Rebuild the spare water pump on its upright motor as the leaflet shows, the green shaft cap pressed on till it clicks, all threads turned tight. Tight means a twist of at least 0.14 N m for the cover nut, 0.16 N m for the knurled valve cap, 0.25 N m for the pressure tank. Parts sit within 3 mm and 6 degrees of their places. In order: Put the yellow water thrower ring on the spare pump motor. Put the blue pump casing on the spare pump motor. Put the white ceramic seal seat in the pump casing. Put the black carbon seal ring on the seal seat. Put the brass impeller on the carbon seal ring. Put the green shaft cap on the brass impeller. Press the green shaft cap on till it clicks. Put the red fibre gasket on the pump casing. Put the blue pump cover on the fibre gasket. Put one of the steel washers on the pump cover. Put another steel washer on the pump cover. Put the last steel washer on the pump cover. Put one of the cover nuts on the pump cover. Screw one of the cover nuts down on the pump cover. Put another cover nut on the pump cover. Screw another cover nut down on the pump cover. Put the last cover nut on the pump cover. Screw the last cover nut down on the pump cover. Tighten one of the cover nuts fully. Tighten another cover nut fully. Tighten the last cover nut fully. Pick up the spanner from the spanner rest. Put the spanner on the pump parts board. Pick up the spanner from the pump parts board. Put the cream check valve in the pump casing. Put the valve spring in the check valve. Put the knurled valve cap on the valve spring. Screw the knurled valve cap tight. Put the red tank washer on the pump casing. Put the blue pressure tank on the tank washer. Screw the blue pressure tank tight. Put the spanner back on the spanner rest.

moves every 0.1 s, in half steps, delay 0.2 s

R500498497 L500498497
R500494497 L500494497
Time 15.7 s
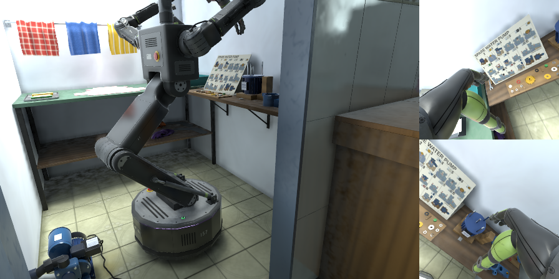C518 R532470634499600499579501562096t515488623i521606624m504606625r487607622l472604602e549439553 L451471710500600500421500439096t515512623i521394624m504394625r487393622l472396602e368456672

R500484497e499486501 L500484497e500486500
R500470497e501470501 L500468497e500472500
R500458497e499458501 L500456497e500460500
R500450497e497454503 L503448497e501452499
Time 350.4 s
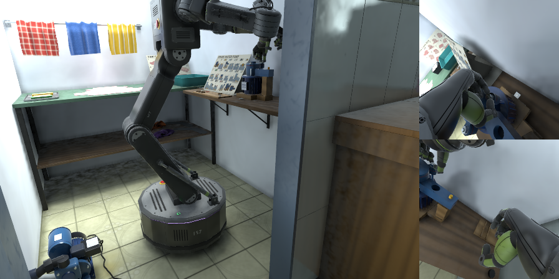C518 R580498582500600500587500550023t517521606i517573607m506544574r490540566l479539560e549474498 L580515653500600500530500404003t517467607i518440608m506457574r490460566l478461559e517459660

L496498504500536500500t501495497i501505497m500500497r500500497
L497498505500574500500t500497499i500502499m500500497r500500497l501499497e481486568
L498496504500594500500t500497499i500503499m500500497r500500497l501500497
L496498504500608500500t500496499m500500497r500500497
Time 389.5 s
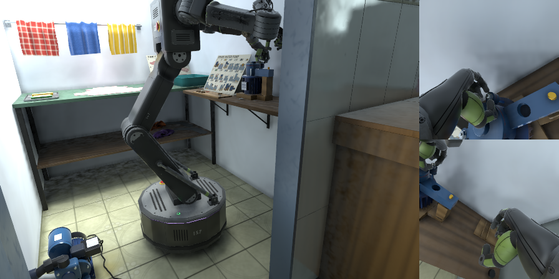C518 R580498582500600500587500550023t517521606i517573607m506544574r490540566l479539560e550475498 L580516654500600500415500447009t518470605i518436607m506457571r491459564l479461558e499454690

hold
Lt500501501
Lt500500501
L497502503500494500500
L497500503500462500500
L496496501500428500500e544500450
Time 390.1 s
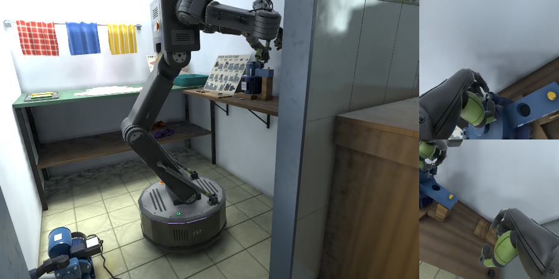C518 R579498582500600500587500550023t517521606i517573607m506544574r490540566l479539560e550475498 L580516653500600500415500447010t517471606i518435607m507457574r491460566l479461559e500454690

L497496497500410500500
L497496497503406500500t501500500
L497498497503406500500
L496498498501412499500t500495500i500505501
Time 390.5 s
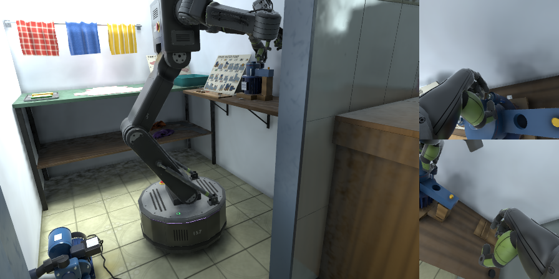C518 R580498582500600500587500550023t517521606i517573607m506544574r490540566l479539560e550475499 L579515654500600499453499412010t517471607i518435607m507457574r491460566l479461559e509456678

L494502500500444500500
L496504501t500499500i500505500
L497504503500498500500t501496497i501504497m500500499e502500493
L497504503500506500500t502488494i503511493m500500497r499499498l500499498e501496499
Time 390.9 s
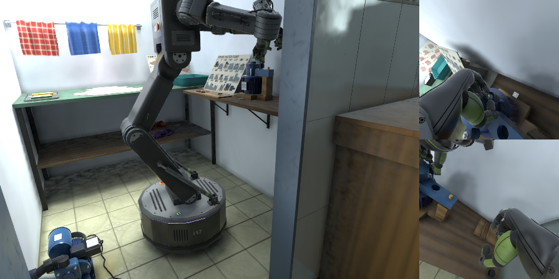C518 R580498582500600500587500550023t517521606i517573607m506544574r490540566l479539560e550475499 L579516653500600500502500400008t517470608i518437609m507457574r491460566l479461559e514459668

L499502501500528500500t502480490i503516490r500500497l501500497e490494519
L500502503500552500500t502479489i503518489m500500497
L501504501500566500500t502483491m500500497r500500497l501499498
L500502503500568500500t502485492i499513493m500500497r500500497l501500498e472488552
